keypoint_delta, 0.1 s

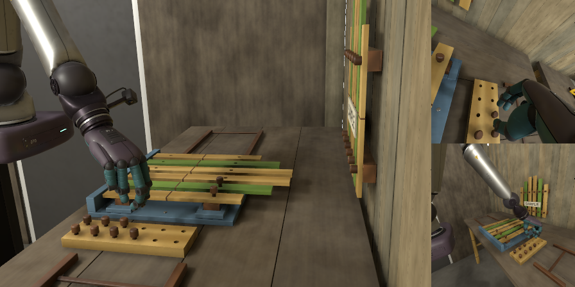R -168 273 668, 0 100 0, 76 0 -65, 23, tips 15 28 124, 24 66 126, 6 66 126, -10 40 66, -21 39 60. Base. Camera 362, -1 26 97, 100 5 0

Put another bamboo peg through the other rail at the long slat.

R502523485504499497495499502t500500501i500500500m500500500r500500500l500500500
